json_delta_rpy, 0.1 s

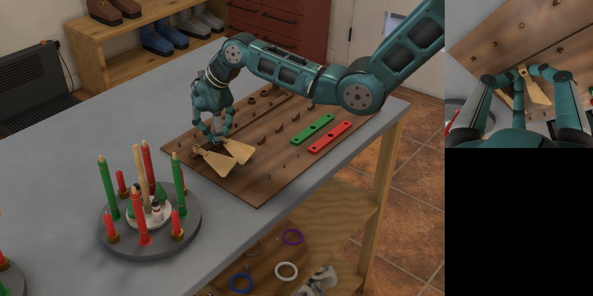R 516 264 37, 0 0 -100, -71 -70 0, 15, tips 0 -9 153, 25 15 153, -8 5 153. Base. Camera -298 685 690, 70 -38 -60, -51 -86 -5

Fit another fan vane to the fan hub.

{"arm": {"position": {"x": 0.0, "y": -0.8, "z": 0.0}, "rotation": {"roll": 0.0, "pitch": 0.1, "yaw": -0.4}, "grip": 0.09, "thumb": {"thumb_x": 0.0, "thumb_y": 2.1, "thumb_z": 0.5}, "index": {"index_x": -2.0, "index_y": -1.5, "index_z": 0.0}, "middle": {"middle_x": 1.8, "middle_y": -0.9, "middle_z": 0.1}}}
